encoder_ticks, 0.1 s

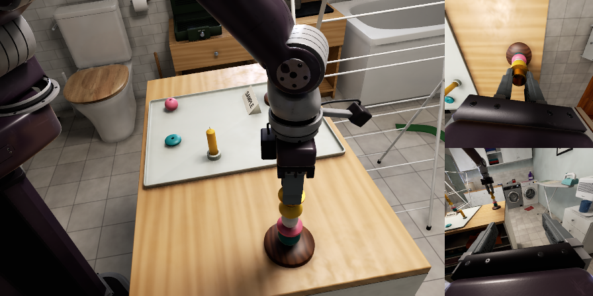R joints 86 59 27 120 -127 -69 158, 230 -239 182, 70 71 -7, 71 -70 2, 94. L joints 27 49 9 78 0 44 -167, 492 409 164, 0 0 -100, 65 -76 0, 27. Torso joints 835. Base. Camera 693 110 565, -58 49 -65, 70 70 -10
3028,2718,2360,3412,601,1260,3849,94,2356,2604,2151,2935,2048,2551,150,27,835,0,0,2048

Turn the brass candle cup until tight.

3027,2717,2360,3413,603,1260,3848,94,2356,2607,2152,2935,2048,2548,145,0,835,0,0,2048
